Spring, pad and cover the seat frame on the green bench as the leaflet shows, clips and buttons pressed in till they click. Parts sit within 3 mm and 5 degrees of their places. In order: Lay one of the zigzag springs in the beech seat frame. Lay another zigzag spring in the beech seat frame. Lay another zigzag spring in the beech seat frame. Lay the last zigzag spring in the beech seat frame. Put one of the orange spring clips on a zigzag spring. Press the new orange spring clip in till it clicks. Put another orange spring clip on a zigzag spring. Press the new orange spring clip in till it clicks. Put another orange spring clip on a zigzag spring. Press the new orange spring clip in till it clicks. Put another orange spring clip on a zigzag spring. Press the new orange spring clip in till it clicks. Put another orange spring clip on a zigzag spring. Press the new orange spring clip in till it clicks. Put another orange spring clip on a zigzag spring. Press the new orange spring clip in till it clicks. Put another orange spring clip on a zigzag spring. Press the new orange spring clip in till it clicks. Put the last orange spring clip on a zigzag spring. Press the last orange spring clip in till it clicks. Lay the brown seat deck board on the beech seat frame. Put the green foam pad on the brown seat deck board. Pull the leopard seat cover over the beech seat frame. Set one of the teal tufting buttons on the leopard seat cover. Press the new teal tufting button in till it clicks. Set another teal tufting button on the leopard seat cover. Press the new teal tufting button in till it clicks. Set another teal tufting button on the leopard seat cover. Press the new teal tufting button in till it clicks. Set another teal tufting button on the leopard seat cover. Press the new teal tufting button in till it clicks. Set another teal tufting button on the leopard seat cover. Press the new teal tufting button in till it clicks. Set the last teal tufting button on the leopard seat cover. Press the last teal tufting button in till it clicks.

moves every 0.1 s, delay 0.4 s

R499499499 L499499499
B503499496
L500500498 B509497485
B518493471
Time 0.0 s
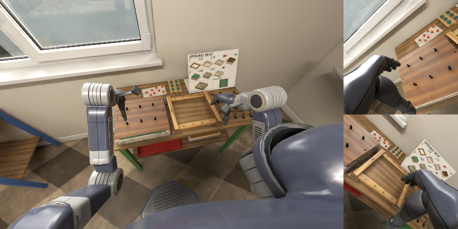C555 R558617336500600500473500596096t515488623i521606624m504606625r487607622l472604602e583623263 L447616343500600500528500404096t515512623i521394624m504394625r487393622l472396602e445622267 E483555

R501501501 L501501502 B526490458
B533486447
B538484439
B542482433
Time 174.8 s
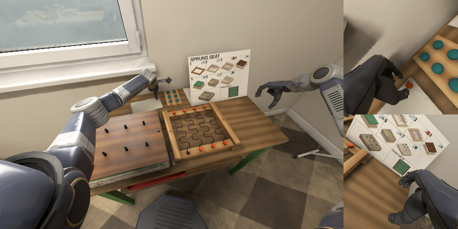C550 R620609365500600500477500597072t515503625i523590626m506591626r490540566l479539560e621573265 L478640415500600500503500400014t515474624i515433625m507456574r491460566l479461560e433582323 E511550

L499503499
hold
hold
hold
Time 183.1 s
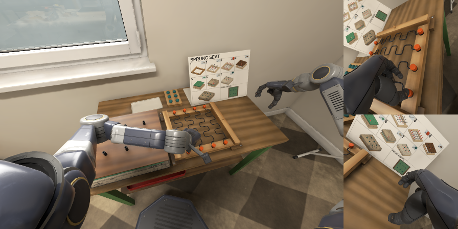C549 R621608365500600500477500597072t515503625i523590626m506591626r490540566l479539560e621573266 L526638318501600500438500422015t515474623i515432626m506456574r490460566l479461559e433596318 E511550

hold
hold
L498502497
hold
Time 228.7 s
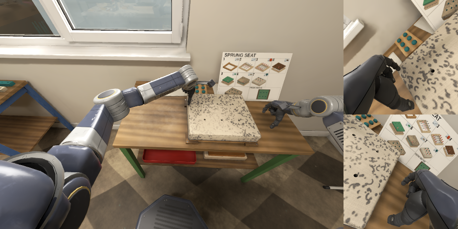C549 R621619345498600501510499600054t515500624i515594625m506544575r490541566l479539559e626581238 L530622387501600499476499403055t515501625i515406625m506456574r490460566l479461559e454576328 E511550

R498492472499502499500 L510496517501505500500
R498491469 L505498508501504500500
R498490469500501500500
R497493479
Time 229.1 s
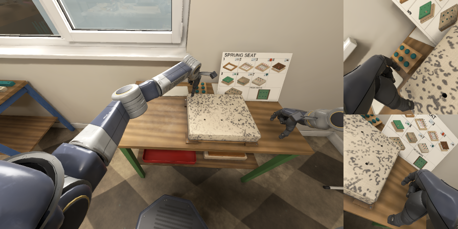C549 R620614327499600501512499599054t515500624i515594625m506544575r490541566l479539559e626581225 L540620403500600499460499408055t515501625i515406625m506456574r490460566l479461559e470571326 E511550

L497500499501499500500
R499499499 L498500499
hold
hold
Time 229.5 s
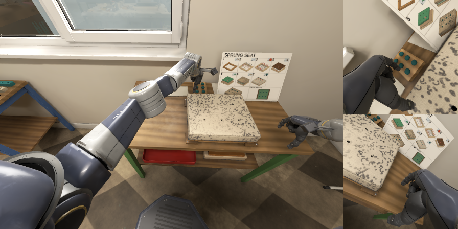C549 R619611314500600500515500599054t515500624i515594625m506544575r490541566l479539559e623581214 L543619409500600499454500411055t515501625i515406625m506456574r490460566l479461559e484565322 E511550

hold
R498499499
R497499500
hold
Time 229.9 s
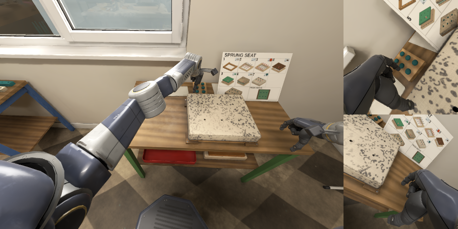C549 R619610312499600500515500599054t515500624i515594625m506544575r490541566l479539559e623581212 L543619409500600500455500411055t515501625i515406625m506456574r490460566l479461559e484565322 E511550

R498499499
hold
hold
hold
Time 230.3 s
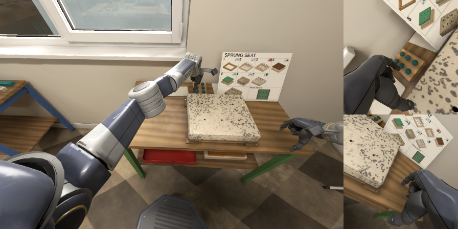C549 R619610313499600500515500599054t515500624i515594625m506544575r490541566l479539559e623581212 L543619409500600500455500411055t515501625i515406625m506456574r490460566l479461559e484565322 E511550

L497499497
L494499496 B502500498
L491499496 B503499496
R499499500 L490500496500499500500 B504498495
L488500495500498500500 B506498494
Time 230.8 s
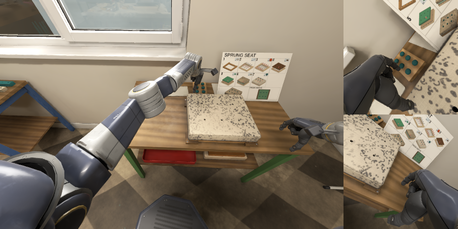C549 R618610313499600500515500599054t515500624i515594625m506544575r490541566l479539559e623581212 L543619409500600500455500411055t515501625i515406625m506456574r490460566l479461559e484565322 E511550

L485499494 B508498492
L482500494500498500500 B508497491
L480500493500498500500 B509497490
L479499491499498500500e472503502 B510497488
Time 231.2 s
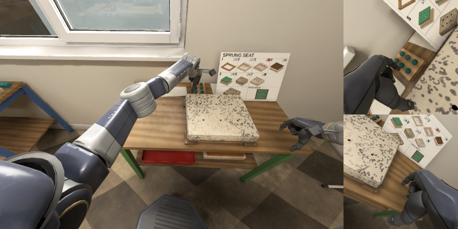C549 R619610313499600500515500599054t515500624i515594625m506544575r490541566l479539559e623581212 L540619408500600500456500410055t515501625i515406625m506456574r490460566l479461559e476568325 E511550

L477499491499497500500 B511496487
L475499490500497500500 B512496486
L474499489500497500500 B513496486
L473500489500497500500 B514495485
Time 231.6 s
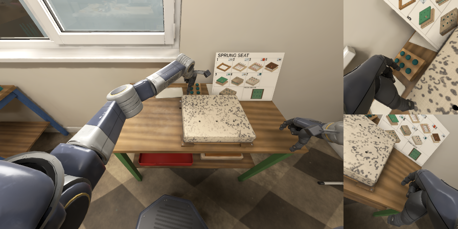C549 R619610313499600500515500599054t515500624i515594625m506544575r490541566l479539559e623581212 L532619405500600501459501409055t515501625i515406625m506456574r490460566l479461559e463572327 E511550

L472500488500497500500 B515495484
L472499487499497500500e471504495 B515495483
L471499487499497500500e472503494 B515495483
L471499486500497500500e472505492 B515495483
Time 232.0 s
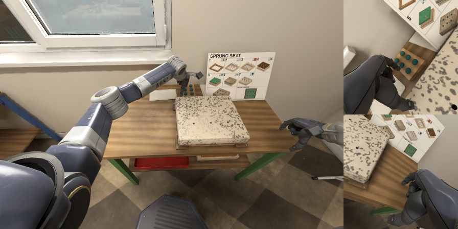C549 R619610313499600500515500599054t515500624i515594625m506544575r490541566l479539559e623581212 L521619401500600501463501407055t515501625i515406625m506456574r490460566l479461559e449574327 E511550

L471499485500497500500e473505491 B515495483
L471500486499496500500 B515495483
L471500486499496500500 B515495483
L473500485500497500500 B515495483
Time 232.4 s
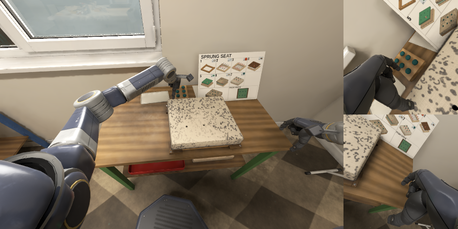C549 R619610313499600500515500599054t515500624i515594625m506544575r490541566l479539559e623581212 L510619397500600501467501406055t515501625i515406625m506456574r490460566l479461559e437577326 E511550

L473499485500497500500 B515495483
L475499485500497500500 B514495484
L476499486499497500500e481502488 B513495485
L477500486499497500500e482501488 B512496486
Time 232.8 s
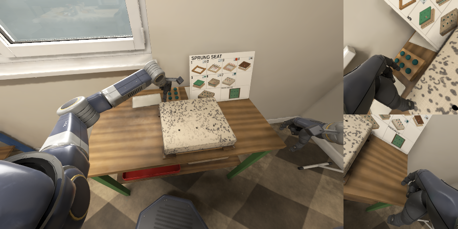C549 R619610313499600500515500599054t515500624i515594625m506544575r490541566l479539559e623581212 L496619390500600500473501404055t515501625i515406625m506456574r490460566l479461559e424580320 E511550

L479500487500498500500 B512496487
L481500488500498500500 B511496488
L483499489500498500500 B510497489
L486499490500498500500 B508497491
